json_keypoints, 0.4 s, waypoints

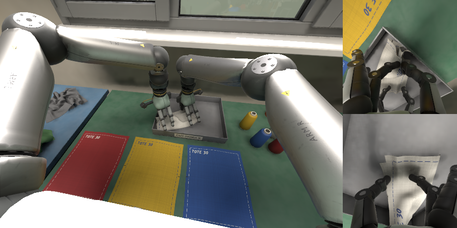R 638 17 830, 0 0 -100, -79 -62 0, 40, tips 0 -30 145, 23 103 129, 0 28 147, -23 97 134. L 551 135 874, -1 1 -100, 78 62 0, 0, tips 0 12 144, 23 -86 142, 0 -6 144, -23 -78 145. Base. Camera 133 14 1373, 65 11 -75, 16 -99 0
{"right": {"points": [638.2, 17.4, 950.3, 662.0, 35.6, 830.3, 614.6, -1.6, 830.4], "thumb": [0.0, -30.0, 144.7], "index": [23.0, 102.7, 128.9], "middle": [0.0, 28.0, 146.6], "ring": [-23.0, 97.4, 133.7]}, "left": {"points": [551.7, 134.1, 994.4, 558.9, 141.2, 874.4, 543.2, 128.8, 874.4], "thumb": [0.0, 11.6, 143.6], "index": [23.0, -86.2, 141.8], "middle": [0.0, -6.0, 144.1], "ring": [-23.0, -78.0, 145.1]}, "base": [0.0, 0.0, 0.000]}

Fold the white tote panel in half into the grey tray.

{"right": {"points": [638.3, 17.3, 944.3, 662.0, 35.6, 824.3, 614.6, -1.5, 824.4], "thumb": [0.0, -30.1, 144.6], "index": [23.0, 103.3, 128.1], "middle": [0.0, 28.1, 146.5], "ring": [-23.0, 101.1, 130.3]}, "left": {"points": [551.4, 135.2, 993.8, 558.7, 141.3, 873.8, 543.0, 128.9, 873.9], "thumb": [0.0, -8.1, 133.7], "index": [23.0, -88.4, 140.3], "middle": [0.0, 21.8, 126.5], "ring": [-23.0, -77.8, 145.6]}, "base": [0.4, 0.4, 0.000]}
